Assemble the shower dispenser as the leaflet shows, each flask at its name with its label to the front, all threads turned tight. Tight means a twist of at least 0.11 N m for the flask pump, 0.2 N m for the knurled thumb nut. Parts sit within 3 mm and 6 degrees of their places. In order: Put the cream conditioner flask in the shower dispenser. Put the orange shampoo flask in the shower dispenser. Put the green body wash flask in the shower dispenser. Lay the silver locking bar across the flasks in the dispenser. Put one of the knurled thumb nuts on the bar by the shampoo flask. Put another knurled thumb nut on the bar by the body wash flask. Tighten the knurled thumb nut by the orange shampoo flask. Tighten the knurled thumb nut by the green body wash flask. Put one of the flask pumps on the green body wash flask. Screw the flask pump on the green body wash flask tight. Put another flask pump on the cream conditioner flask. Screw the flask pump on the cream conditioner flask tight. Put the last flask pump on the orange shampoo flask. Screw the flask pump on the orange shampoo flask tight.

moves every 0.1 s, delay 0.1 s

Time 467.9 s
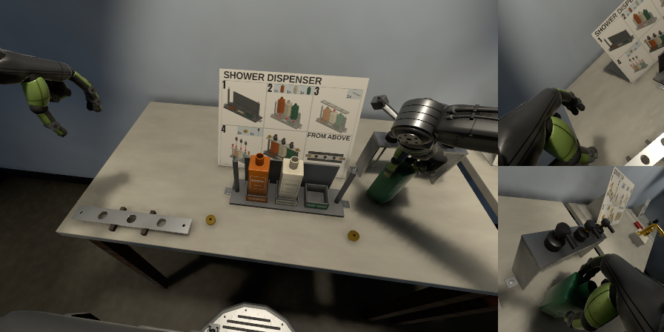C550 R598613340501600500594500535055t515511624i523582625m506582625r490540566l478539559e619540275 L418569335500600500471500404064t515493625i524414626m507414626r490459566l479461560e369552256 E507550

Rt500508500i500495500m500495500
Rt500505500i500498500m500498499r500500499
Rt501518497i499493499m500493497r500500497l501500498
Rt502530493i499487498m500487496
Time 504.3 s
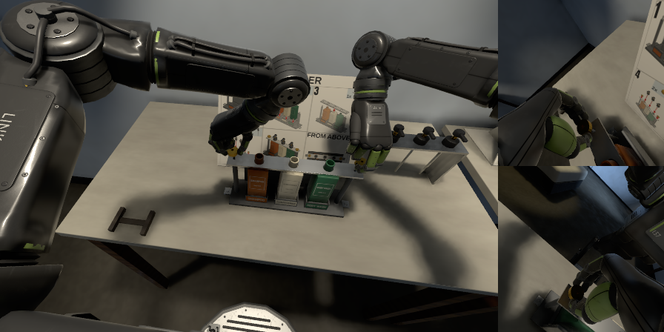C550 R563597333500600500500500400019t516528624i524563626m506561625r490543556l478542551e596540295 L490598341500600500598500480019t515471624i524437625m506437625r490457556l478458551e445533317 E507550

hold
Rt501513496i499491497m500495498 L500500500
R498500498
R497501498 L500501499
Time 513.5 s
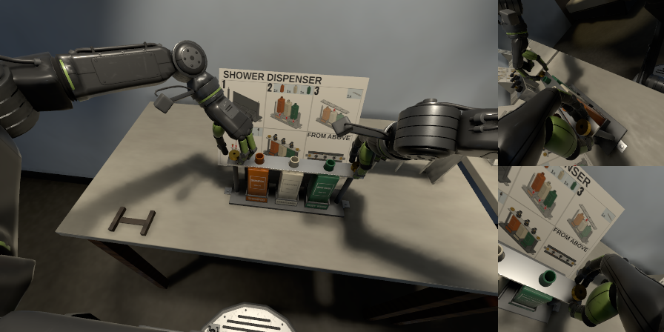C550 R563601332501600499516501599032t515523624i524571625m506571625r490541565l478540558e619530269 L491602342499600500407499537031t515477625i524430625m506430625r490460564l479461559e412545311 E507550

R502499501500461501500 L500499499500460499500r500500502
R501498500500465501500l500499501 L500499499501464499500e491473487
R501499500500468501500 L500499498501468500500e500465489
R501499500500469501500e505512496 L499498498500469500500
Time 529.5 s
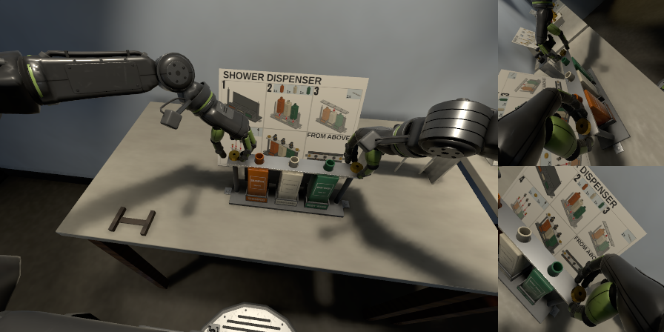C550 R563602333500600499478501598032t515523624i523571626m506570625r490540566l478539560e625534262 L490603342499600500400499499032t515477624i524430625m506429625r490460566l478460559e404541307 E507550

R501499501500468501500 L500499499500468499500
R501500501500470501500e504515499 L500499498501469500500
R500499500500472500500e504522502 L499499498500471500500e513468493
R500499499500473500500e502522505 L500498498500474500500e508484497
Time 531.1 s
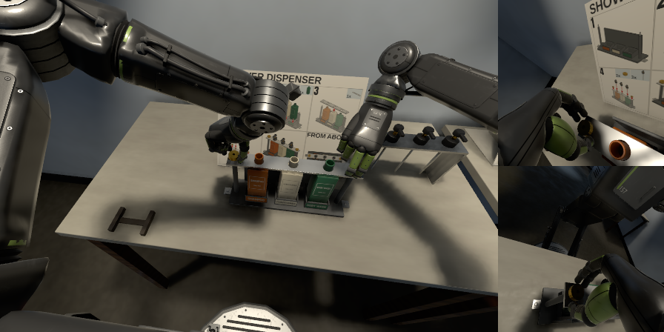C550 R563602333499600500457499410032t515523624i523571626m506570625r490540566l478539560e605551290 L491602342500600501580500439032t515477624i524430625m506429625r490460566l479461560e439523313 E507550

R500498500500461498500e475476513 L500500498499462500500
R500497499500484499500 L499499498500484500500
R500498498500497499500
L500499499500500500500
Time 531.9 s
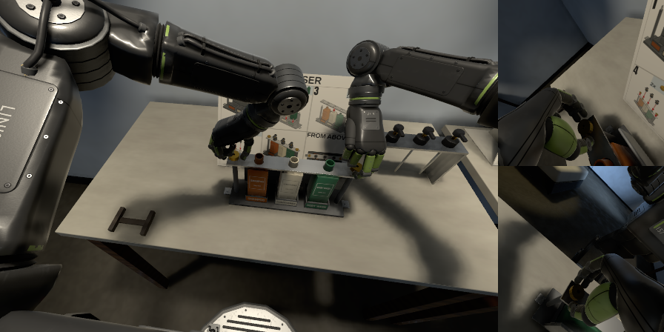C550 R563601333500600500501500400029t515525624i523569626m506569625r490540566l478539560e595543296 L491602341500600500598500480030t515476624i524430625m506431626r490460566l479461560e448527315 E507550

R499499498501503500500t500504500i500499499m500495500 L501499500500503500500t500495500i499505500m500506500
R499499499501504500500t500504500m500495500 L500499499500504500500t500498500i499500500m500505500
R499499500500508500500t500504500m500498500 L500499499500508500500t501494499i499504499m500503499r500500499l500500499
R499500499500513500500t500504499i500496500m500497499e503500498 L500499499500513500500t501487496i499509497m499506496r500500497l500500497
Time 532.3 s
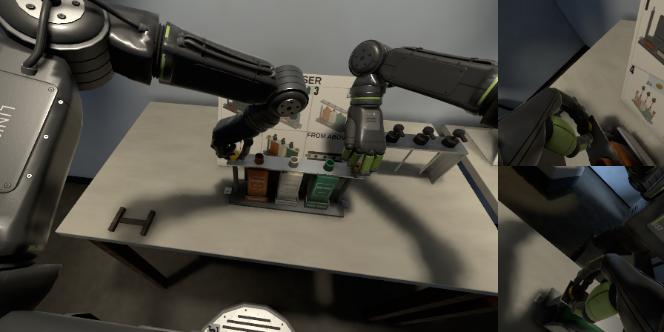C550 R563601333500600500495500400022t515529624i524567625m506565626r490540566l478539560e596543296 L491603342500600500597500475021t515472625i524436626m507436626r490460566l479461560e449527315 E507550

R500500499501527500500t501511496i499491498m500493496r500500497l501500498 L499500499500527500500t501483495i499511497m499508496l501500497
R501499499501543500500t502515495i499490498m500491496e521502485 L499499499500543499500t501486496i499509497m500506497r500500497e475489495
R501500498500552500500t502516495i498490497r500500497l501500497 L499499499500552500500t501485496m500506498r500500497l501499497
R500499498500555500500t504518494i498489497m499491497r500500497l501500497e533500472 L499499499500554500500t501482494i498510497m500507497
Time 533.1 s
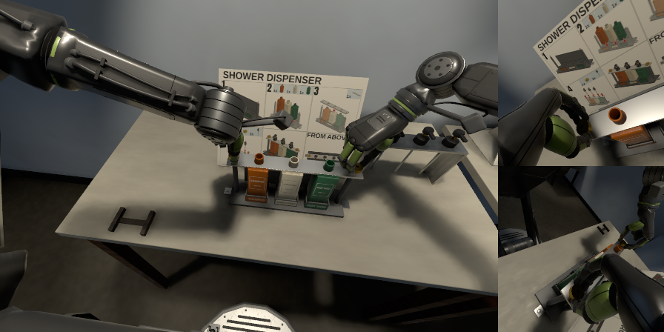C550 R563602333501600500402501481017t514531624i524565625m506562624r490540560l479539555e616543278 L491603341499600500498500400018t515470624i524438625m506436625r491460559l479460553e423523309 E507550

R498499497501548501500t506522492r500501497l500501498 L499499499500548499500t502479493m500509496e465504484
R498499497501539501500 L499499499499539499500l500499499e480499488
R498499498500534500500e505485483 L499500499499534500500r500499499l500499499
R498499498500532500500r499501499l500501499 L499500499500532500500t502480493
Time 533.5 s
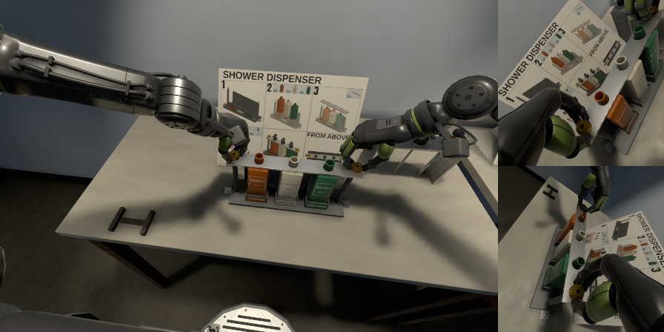C550 R564601333500600499411501547017t514531624i524565625m506562624r490541557l479540552e625539264 L491603342499600499436499423018t515470624i524438625m506437625r490459557l479459551e408524303 E507550

R497499498501530500500e498479491 L499499499500530499500r500498499e489514500
R497499498501529500500 L499499499500529499500t502482494i498510497m499507497e487530504
R496499498500529500500t506521492m500493497r500502499l500501499e497490498 L499499500500529500500t502486496i498507498m500505498e487539507
R496499498500530499500e501504502 L499499500500530500500t502484495i498508498m500506498e494542508
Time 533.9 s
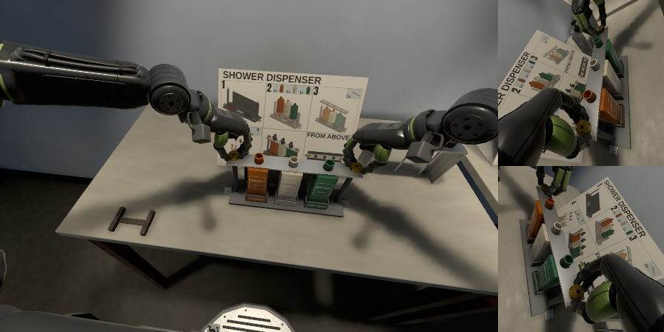C550 R564602333500600499441500581017t514530624i524565625m506562624r490542556l478541551e625531259 L491603342499600500409499459018t515471624i524438625m506437624r490457556l478459551e403531302 E507550

R496499498500532499500e501510506 L499499499501533500500t502482494i498510497m500507498e500541509
R496499498501533500500e499513511 L499499499501534499500t501479493i498511496m500508497
R496499499501537500500e495514519 L499499500500538500500t501478493
R495498499501546500500e485508532 L499499500500546501500
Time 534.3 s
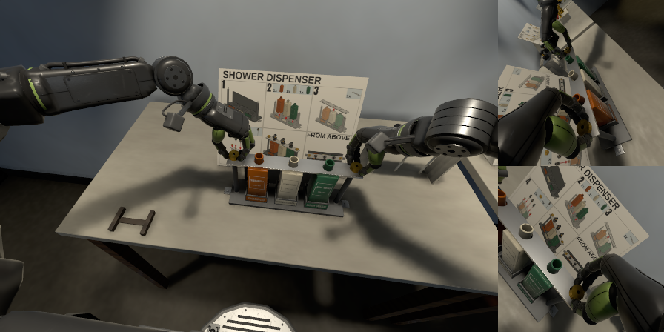C550 R564602333500600499486501599018t514530623i523564625m506562624r490543556l478542551e625534261 L491603342500600500400500507018t515471624i523438625m506437625r490457556l478459551e402547306 E507550

R495498500501553499500 L499499500500553500500
R495498501501555499500 L499499501500556500500
R495498501501554499500e461489545 L499499501500555500500e553504520
R496498502501555499500t508522493e458488541 L500499500500556501500
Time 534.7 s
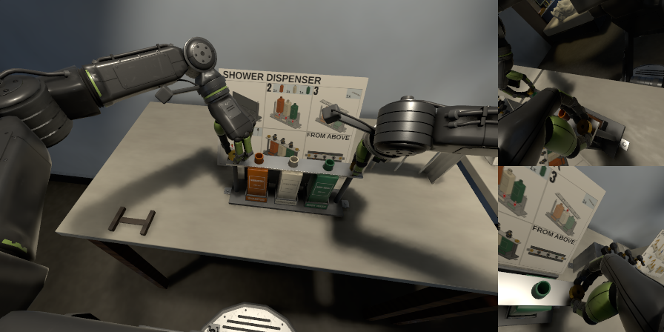C550 R563602333499600500561501579018t513530623i523564625m506562624r490543556l478542551e616535276 L491603342501600500434501575018t516470624i524437625m507437625r490457556l478459551e417553315 E507550

R496498502500555499500e460495536 L500499500501555501500t500480493
R497498502500555499500e461492529 L501499500501555501500e550486507
R497498502501546499500e466488520 L501499500501547502500e541478502
R497497502501525499500 L500498500501526502500
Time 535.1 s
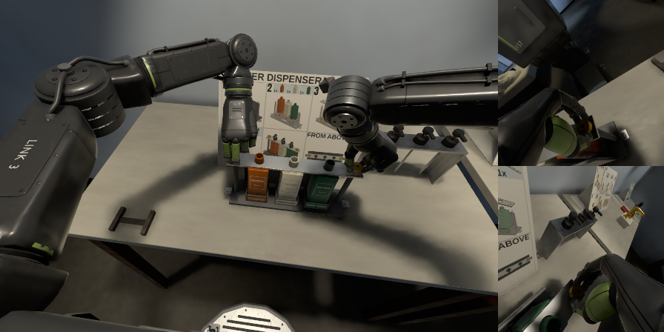C550 R563602333500600499599500511018t513531624i524565625m506563625r490543556l478542551e600531290 L491603342502600499509501600018t516470624i524437625m507437625r490457556l478459551e438550320 E507550

hold
Rt508519494i498487496
R499498503501500500500
Rt504511497i499492498m500495498 Lt500488497i499507498m499505498
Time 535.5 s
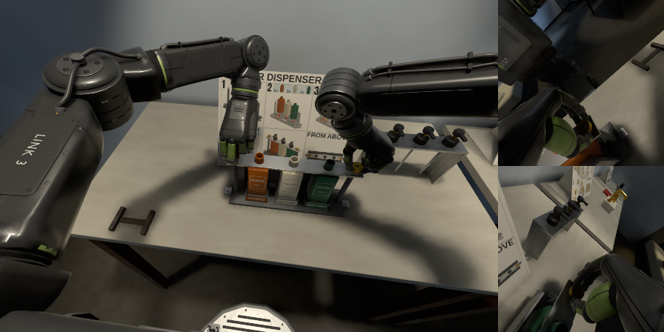C550 R563602332500600499600500497018t515532624i524566626m506563625r490543556l478542551e595529293 L491603342501600499523501597018t516470624i524437625m507437625r490457556l478459551e443547320 E507550

R499498503501498500500t500502500i500499500m500499500 L500498500501498501500t500498500i500501500m500501500
R499498503501496500500t500499500i500502500m500502500 L500499500501497501500t500502500i500498500m500498500
R499498502501496500500t501497500i500504500m500504500 L500499500501496501500t500503500i500496500m501496500
R499498501500494500500t501494500i500505500m500505500r500499501l500499501 L500499500501494501500t500505500i500495500m500495500r500501501l500501501
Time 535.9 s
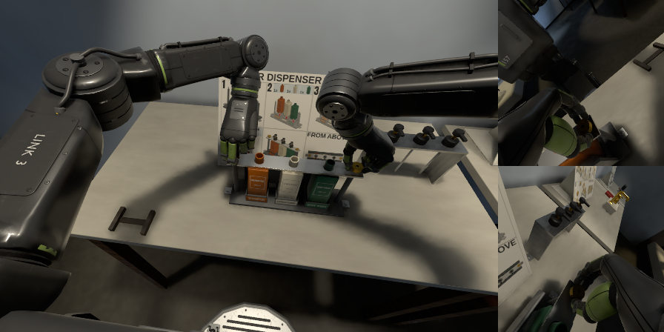C550 R563602333500600500600500500022t513529624i524568626m506566625r490543556l478542551e596529292 L491603342501600499520501598022t516472624i524435625m506435625r490457556l478459551e443547320 E507550

R499498500500489500500t501494500i500503500m501504500r500499502 L499499500501490500500t499504500i500495500m500495500r500500503l501502503
R499498499500479500500i500501500m501503500r500498506l501498505e508495493 L498499499501480500500m500497500r500501504l500502505e487499499
R500499498500463500500t501498500i500499500m501501500r500499504l501499503 L498499498501463500500m500499500r500502507
R500499498500451500500r500497504l501499506 L498498498500451500500e459499493
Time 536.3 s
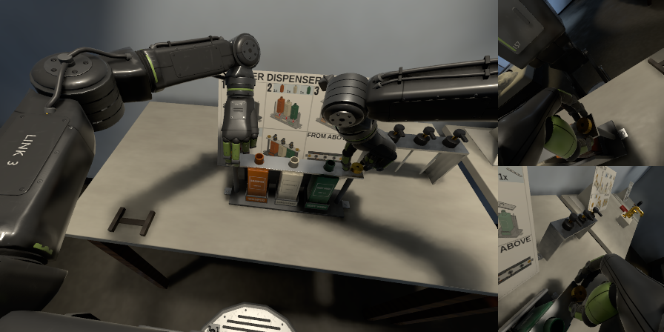C550 R563602333499600500597501526032t514524624i524571626m506571625r490541560l478540554e598528290 L491603342500600500495500600032t515476624i524429625m507430625r490458560l478461555e440547319 E507550

R499499498500446500500r500498503e534500469 L498499498500446500500r500501505l501500502
R500499498500446500500r500499503l500499504 L499499499500445500500r500500502
R500499498500445500500l500500502 L499499498500445499500r500500502l501500502e450494481
R500499499500447500500r500500502 L499499498501447499500l500500502
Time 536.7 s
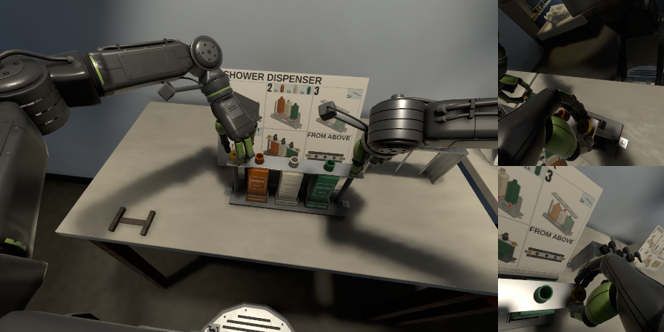C550 R563602333500600499548501588032t515523624i524570626m507571625r490539564l478539559e613528277 L491603342499600500424499565032t515477624i524429625m507430625r490460565l479461557e420546315 E507550

R501499499500453501500r500501501e526513465 L499499499501452499500e466486481
R501500499500457501500r500501501 L500499499500456499500l500500501
R501499500500461501500r500501501 L500499499500461499500l500500501e485477485
R501500500500466501500 L499499499501466499500
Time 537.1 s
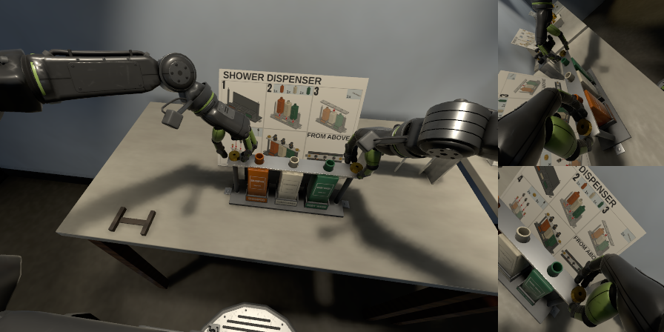C550 R563602333501600499479501598032t515523624i524570626m507571625r490540565l478539560e625534263 L491603342499600500400499500032t515477624i524429625m507430625r490460566l479461559e405540307 E507550

R501499500500469501500 L500499499501469500500e504464490
R500499500500470500500e504514498 L500499499500470500500e515455491
R500499500500473500500e504520502 L500499499500473500500
R501500499500476500500 L499499498500475500500e522465493
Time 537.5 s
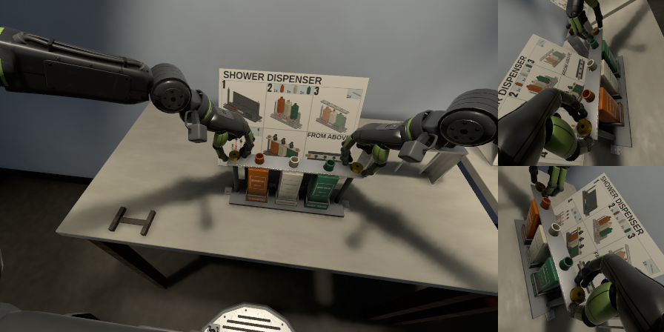C550 R563602333500600499437501578032t515523624i524570626m507571625r490540566l478539560e627538259 L491603342499600500411499455032t515477624i524429625m507430625r490460566l479461560e407524302 E507550

R500499499500477501500e501517505 L499498498500477500500e513482497
R499499499500477501500e500520508 L499499498500477500500e503500502
R499500499500472500500e497522513 L500500499500472500500e497516508
R498499500500462499500 L500500500500462499500e498527514
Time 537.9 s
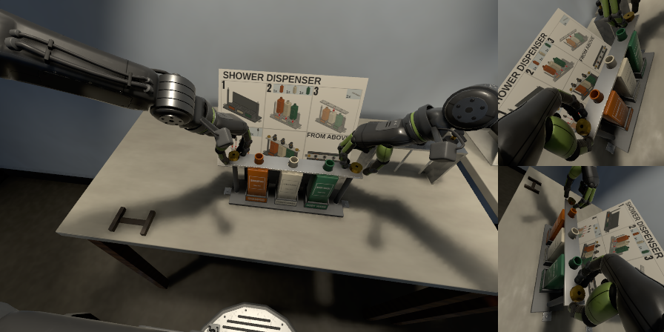C550 R563602333500600499414500551032t515523624i524570626m507571625r490540566l478539560e627546261 L491603342499600500432499427032t515477624i524429625m507430625r490460566l479461560e412515301 E507550

R499499500500454499500 L499498501501454499500e511523518
R499499500500450500500 L499498500501449500500
R499499499500447500500 L500499499500446500500
R500499499500445500500 L501499499500445500500e553495515
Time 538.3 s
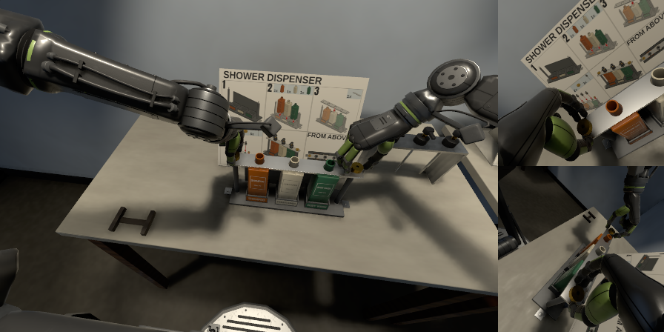C550 R563602333500600500401500483032t515523624i524570626m507571625r490540566l478539560e622551273 L491603342500600500496500400032t515477624i524429625m507430625r490460566l479461560e417523307 E507550

R499499499499445500500e464499540 L500499499500445501500
R499499500500445499500 L500499499500446501500
R499498500500445499500e463492531 L499499498499445500500e543509508
R498498499500445499500e464479526 L499499498499444500500
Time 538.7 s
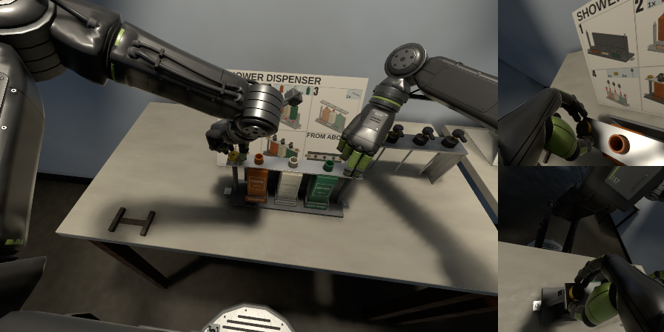C550 R563602333499600500446500416032t515523624i524570626m507571625r490540566l478539560e607552289 L491603342500600500571500429032t515477624i524429625m507430625r490460566l479461560e437523313 E507550

R499497499500450498500e468470518 L500499498500450500500e532509504
R500497499500470498500 L500499498500471500500
L500499499500491500500
R500500499
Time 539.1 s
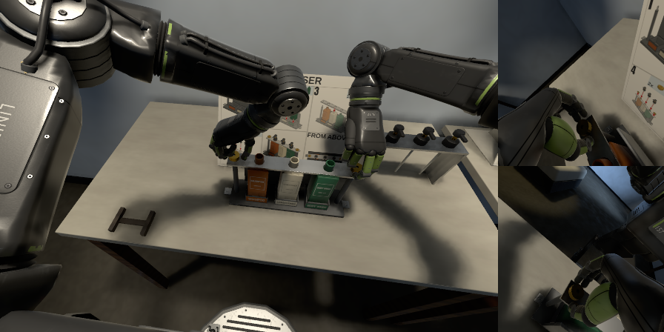C550 R563602333500600500500500400032t515523624i524570626m507571625r490540566l478539560e596543296 L491603342500600500598500480032t515477624i524429625m507430625r490460566l479461560e450526314 E507550

hold
hold
Ri500498500m500499500 L498499499i500501500m500501500
R498498499501501500500t500510500i500494500m500495500 L497499497500501500500t500491500i500505500m500505500
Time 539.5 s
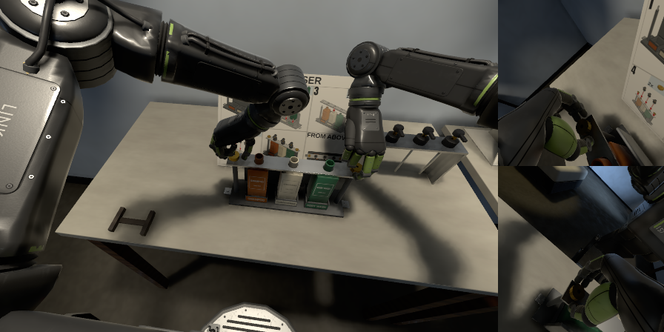C550 R563602333500600500500500400032t515523624i524570626m507571625r490540566l478539560e596543296 L491603342500600500598500480032t515477624i524429625m507430625r490460566l479461560e450526314 E507550

R498498498501502500500i500494500 L497500497500503500500
R499498498500503500500t500504500m500495500 L498500497500504500500t500496500i500505500m500505500
R499498499500505500500t500498500i500499499m500495500 L498499498500504500500t500502500i500505500m500505500
R499499499500509500500t501505499i499495499m499498499e501498499 L498499499500508500500t500499500i500501500m499500500
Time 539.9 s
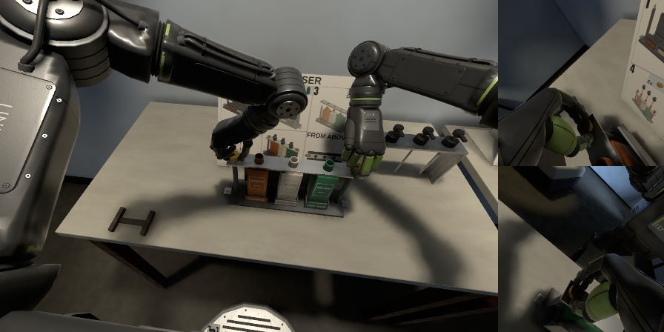C550 R563602333500600500497500400022t515528625i524566626m507565626r490540566l478539560e596543296 L491603341500600500597500475022t516472625i524434626m507435625r490460566l479461560e449526314 E507550

R499499499500516500500t502515496i499491498m499495498r500500498l501500498 L499499499500516500500t500489498i499503499m500502499r500500498l500500499
R499499499501532500500t503523492i498487496m499491495r500500497 L499499499500532500500t501479494i498507497m500506497r500500497l501500497e485491496
R500500498501547500500t503524491i498486495m500490495r500500497l501500497 L498499499500547500500t502475491i498511496m500510496r500500497
R499499498500553500500t502519494i498488496m500493497r500500497e530501476 L498499499500553500500r500500497l501499497e464490493
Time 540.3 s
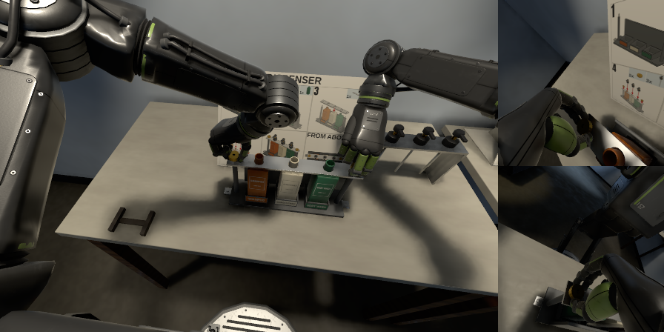C550 R563602333500600501461501408018t514531624i524565626m506563624r490540564l479539558e600543293 L491603341500600500582500442019t515470624i523435625m506436625r490460564l479461558e445523313 E507550

R499499498500552500500t503520493r500500497l500500498 L498499498500552500500t502476492i499512497m499511496r500500497
R498499498500539500500t505523492i498488496m500492497r500500497l500500498 L498499498500540500500r500500497l500500498
R498499498500526500500r500500497l500500498 L498499499500526500500t501477492r500500497l500500498
R498499498501519500500t506523492l500501498e511497487 L498499499500519499500t501479493l500500498e482500495
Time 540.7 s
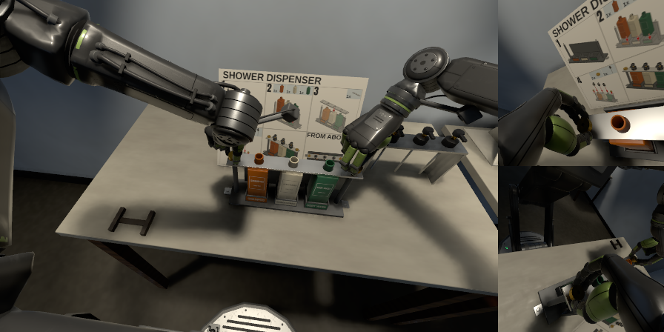C550 R563602333501600499412500452018t513530624i525563625m506563624r490540560l479540555e612544283 L491603341499600500528500404018t516469624i525435626m506436625r490460561l479460555e430521310 E507550

R498499498501518501500t506522493i497489497m499493498r500501497l500501498 L498499499500518499500t501480493i498512496m500510496r500499497l500499498
R498499498500518501500 L499499498500518500500t501481493i498511496m500509496l500499498
R498499498500520500500m500494498l500501498 L499500498500521500500t500482494i498510497
R498499498501533499500t505521493i498490497r499501499e515494477 L499500498499534499500t501483494r499499499l500499499e469506490
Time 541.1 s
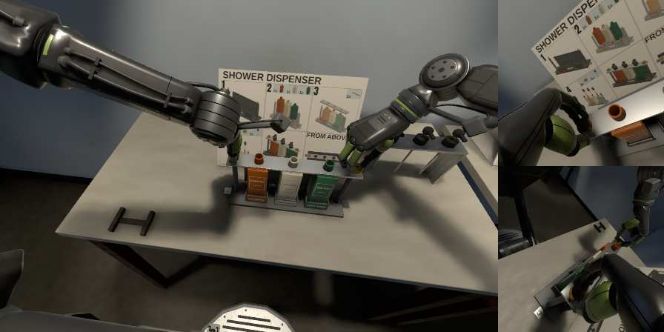C550 R563602333500600499402500479018t514530624i524564625m506562624r490541557l478541553e617543277 L490603341499600500500500400018t515469624i524435625m506436625r490459558l479459552e422521308 E507550

R498500498501545499500t505520494m500495498 L498499498499545499500t501482494l500499499
R498499497501543500500t504519494m500496498r500501499 L498499498500543499500t502481494i498511497r500499499e470506487
R498499497501536500500r500502499 L499500498500536500500e485498490
R498500498500532500500t505518494i499491497e504486485 L499500497500533500500
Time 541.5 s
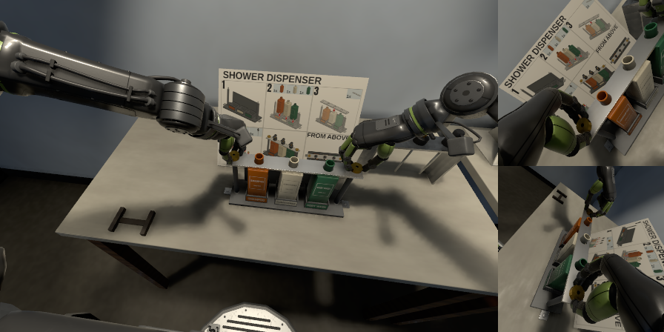C550 R563602333500600499408501538018t513530624i524563625m506563624r490542556l478541551e625540265 L490603341499600500444500417018t515469624i524435625m506436625r490458557l478458551e409523303 E507550

R498499498500530500500 L499500498499531499500r499499499e491505497
R497499498501529499500 L499500498499529499500e487521502
R497499498501528499500t506520494i498490497m500494498e497486496 L499500498500528500500e485536506
R497499498500527499500t506521493e499496499 L499500498500528500500e488541507
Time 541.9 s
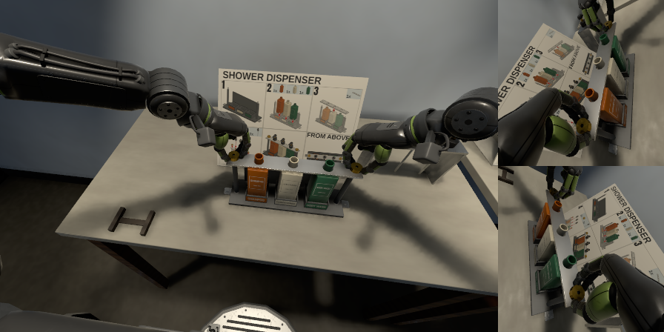C550 R563602333500600499434500575018t513530624i524563625m506563624r490543556l478541551e625533259 L490603342499600501413500451018t514469624i524435625m506436625r490457556l478458551e404526301 E507550

R497499498500529499500t507522493i497489497e500505503 L499500498499530500500e494542509
R496499498500533499500e500511508 L499499498499533500500e500544511
R496499498501535499500e498514513 L499499498499536499500e507541513
R496499499501539499500t507521493e493511522 L499500498499540500500t504481494i498510497
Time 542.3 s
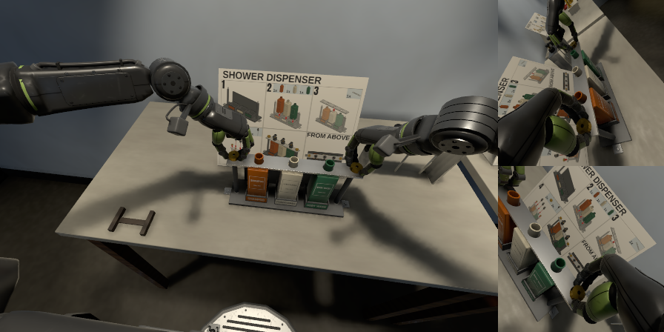C550 R563602333499600499475501597018t513530624i523563626m506563625r490543556l478541551e626535259 L490603342499600501400499495018t514469624i524436625m506436625r489457556l478458551e401544305 E507550

R496499499501546499500e484502533 L499500498500546500500
R496499500501551499500t507519494i499489496e474493542 L499499498500551500500
R496498500500553499500e465489546 L499499498500554501500
R496498500500555499500m500494498e460488545 L499499498500556501500
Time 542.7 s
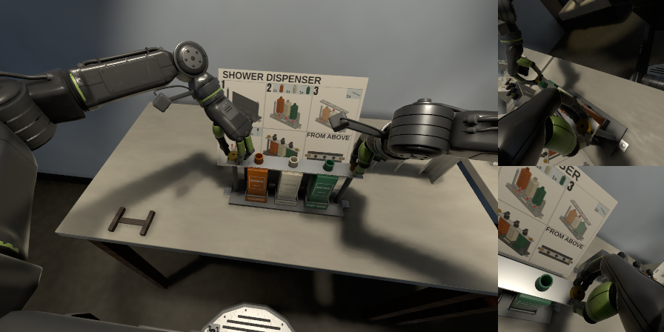C550 R563602333498600500545501589018t513530624i524563625m506564625r490543556l478541551e620536271 L490603342501600501421500562018t514470624i523436625m506436625r489457556l478458551e411552312 E507550

R496498500500554498500e458490541 L499499498499555501500t504481494i499509497m500508497e553498515
R496498500500554498500t508520494e460495536 L499499498500555501500
R497498501500555499500e461492529 L499499498500555501500e549489506
R497498501501544499500e467489520 L498499498500545502500e539483502
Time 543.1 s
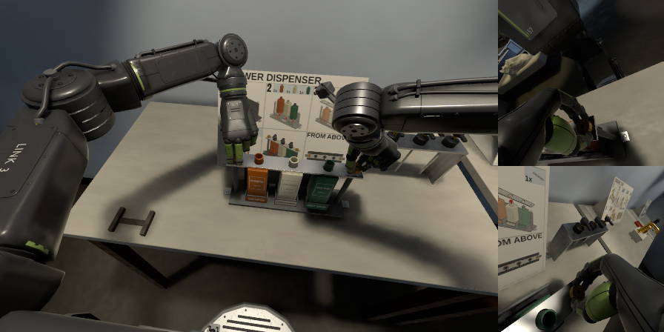C550 R563602332499600500596502528018t514531624i524564625m506564625r490543556l478541551e603532287 L491604342502600500493500600018t516470625i523436625m506437624r489457556l478458551e433552319 E507550

R497497501501522498500 L498498498501523502500
R498497500500506499500 Lt501480494m500506498
R498498501 L497499499
R498498501t505518494i497487496 L497499499500500501500
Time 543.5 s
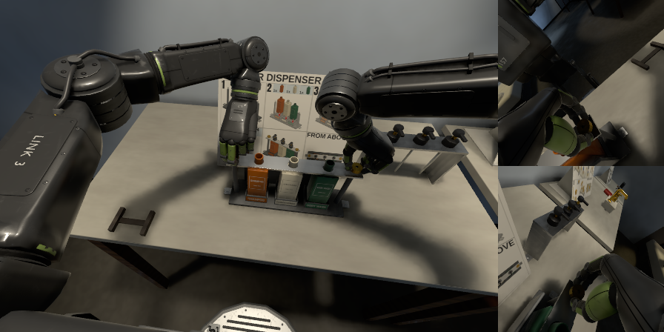C550 R563602332499600500600501497018t515531624i525565625m506564625r490543556l478541551e595529292 L491603341501600500523500597019t516471625i523436625m506438625r489457556l478458551e442548319 E507550

hold
hold
R499499499500500500500 L498499499500500500500t501481494i499508498
hold
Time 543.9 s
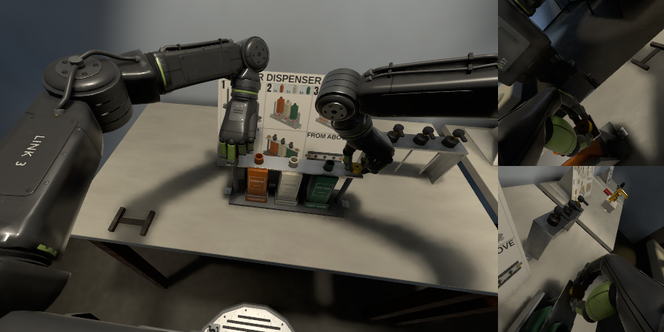C550 R563602332499600500600501497018t515531624i524565626m506564625r490543556l478541551e595529292 L491603341501600499524500597019t516471625i523437625m506438625r489457556l478458551e442548320 E507550

hold
hold
R499499499500500500500 L499499499500500500500
Rt503517494
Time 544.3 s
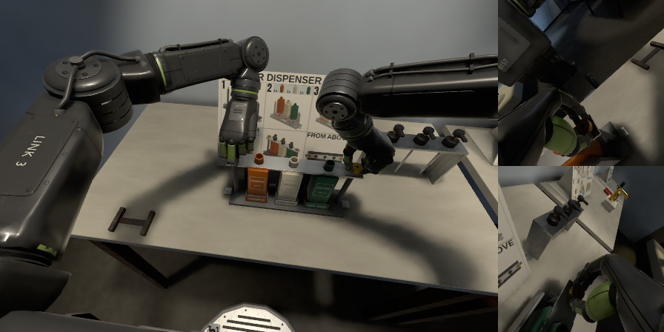C550 R563602332499600500600501497018t516531624i524565626m506564625r490543556l478541551e596529292 L491603341502600499524501597019t515471625i524436625m506438625r489457556l478458551e442548320 E507550

hold
hold
R498498500500498500500t502513496i498490497m500495498 L498499498501498502500t500486496i499506498m500504498
R498498501500496499500t501505499i499497499m500498499 L497499498502496502500t500495499i500502500m500502500e500494500
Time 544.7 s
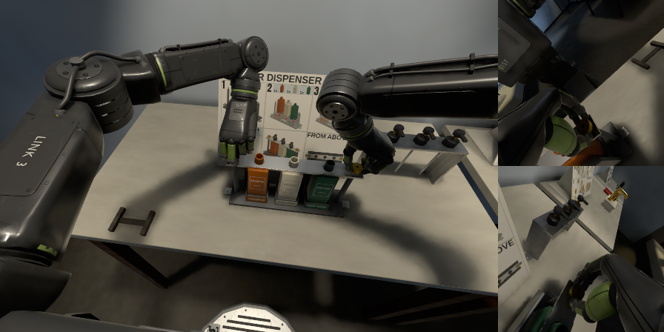C550 R563602332499600500600501497018t516531624i524565626m506564625r490543556l478541551e596530292 L491603341502600498524501597019t515471625i524436625m506438625r489457556l478458551e443548320 E507550

R498498501501496499500t500499500i500501500m500501500 L498499498502496502500t500501500i500499500m500499500
R498498501501495500500t500497500i500503500m500503500 L498499499501495501500t501503500i500496500m500497500e500494499
R498498501500491500500t500495500i500505500m500505500 L498499500501490501500t501504500i500494500m500494500
R499498500500484500500t500494500m500505500r500498504l500499502 L498499500501483501500t500504499m500494500r500500503l501502502
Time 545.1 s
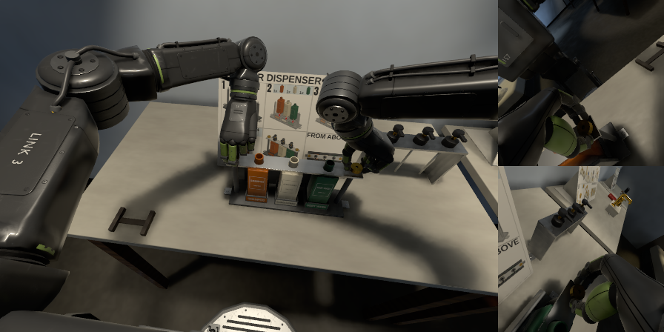C550 R563602333500600500600500505024t515529624i524568626m506567625r490543556l478541551e596529292 L491603341501600500517500599024t515475625i524434625m506436625r489457556l478458551e442546320 E507550

R500499499500468500500i500502500m500504500r500499503l501498506 L498499499500468500500t500503499i500497500m500495500r500501504l501503503
R500499498500453500500m500501500r500498507e527496477 L498499498500453500500t500501500r501502507l501502506
R499499497500446500500r500500504l500499502 L498499498501446500500r500501504
R499498497500445500500m500499500r500500504l500500502 L499498498501445499500t500499500r500500503l500500503e451498487
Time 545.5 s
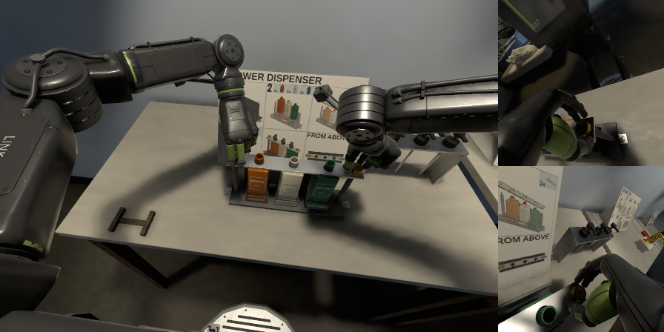C550 R563602333500600500583500556032t515524624i524571626m506572625r490541562l479539557e603528286 L491604341500600500463500593033t515478624i524430625m506430625r490459562l479461556e432547318 E507550

R500499498499445501500r500500502 L499498499500445499500m501500500r500500502l500500502
R501499499499446501500r500500502e535512459 L499499499500445499500r500500502e456490479
R501499499500450500500l501500502 L499499499500449499500r500500502l500500502
R500499499501455501500r500499501 L499499499500455499500
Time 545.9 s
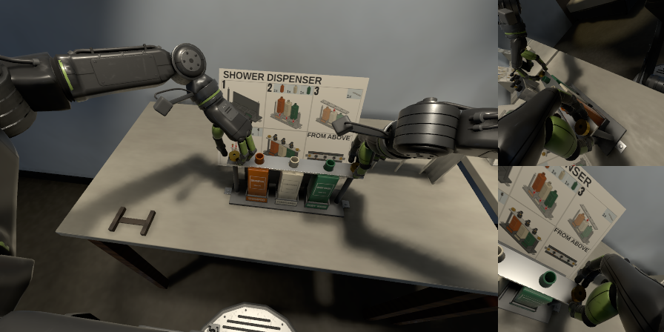C550 R563602333500600499515501599032t515523624i524571626m506571625r490541564l478539558e620532270 L490603341499600500407499536032t515477624i524430625m507430625r490459564l478461558e411544311 E507550

R501500499500460501500r500499501 L499499499501459500500r500501501e483477484
R501500500500465501500r500499501 L500499499501464500500r500501501
R501499500500469501500 L500499499500468499500
R501499500500470501500 L500499499500469499500e507464491
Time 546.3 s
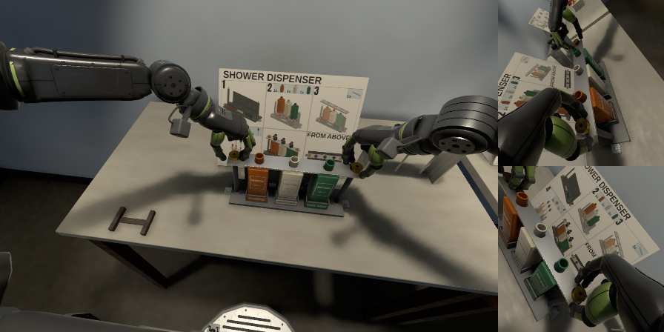C550 R563602333500600499458501591032t515523624i524571626m506571625r490540566l479539560e626536260 L490603342499600500402499478032t515477624i524430625m507430625r490460566l478461560e403535304 E507550

R500499500500472500500e503517502 L500499498500471500500
R500499500500474500500 L499499498500474500500e514473495
R500500499500474500500e501520506 L499499498500475500500e504493499
R499499499500474500500e499521509 L499499499500475500500e500508504
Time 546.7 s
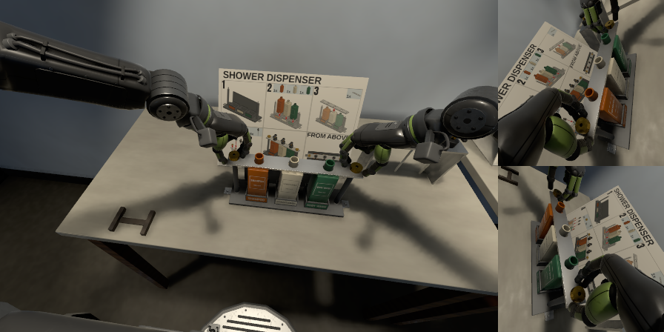C550 R563602333500600499425501566032t515523624i524571626m506571625r490540566l479539560e627541260 L490603341500600500420500441032t515477624i524430625m507430625r490460566l478461560e407521301 E507550

R499500499500471500500e496522514 L499500500500470500500e500518509
R499499500500462500500 L499500500500461500500e505525515
R499499500500454500500 L499499500500453500500
R499499500500449500500 L500499500500449500500
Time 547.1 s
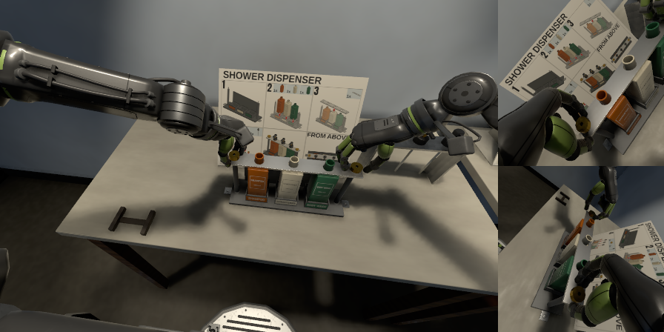C550 R563602333501600500402501521032t515523624i524571626m506571625r490540566l479539560e626550266 L490603341500600499459499409032t515477624i524430625m507429625r490460566l478461560e407527304 E507550

R499500499500445500500 L501499499501446501500
R499499499500445500500 L500499499501445501500
R499499499499450500500e467497536 L500499498500450501500e547499513
R499498499499470499500 L499499498500470501500
